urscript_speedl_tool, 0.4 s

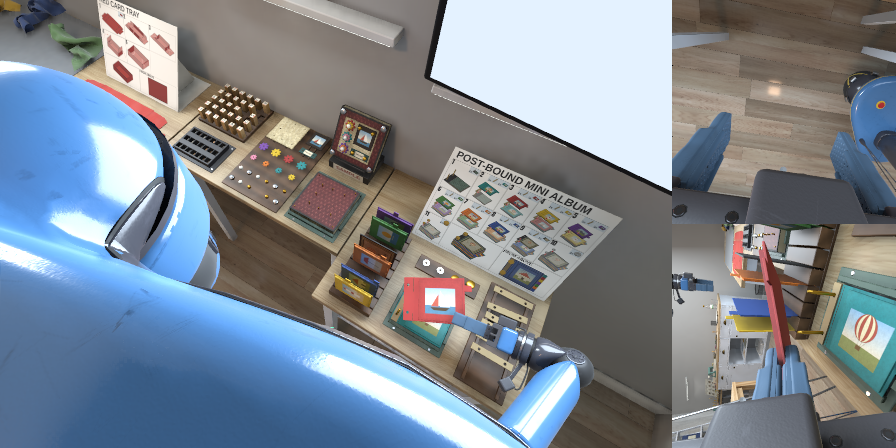R 292 789 166, -79 35 50, 47 87 14, 5. L -467 738 502, 0 100 0, 84 0 -54, 94. Base. Camera 938, 0 88 47, 100 0 0

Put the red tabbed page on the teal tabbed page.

speedl(in_tool([-0.062, 0.032, -0.022, 0.27, 0.42, 0.54]), a=5) # right
rq_move(255) # right
speedl(in_tool([0.000, 0.000, 0.000, 0.00, 0.00, 0.00]), a=5) # left
rq_move(0) # left
set_base([0.000, 0.000, 0.000])
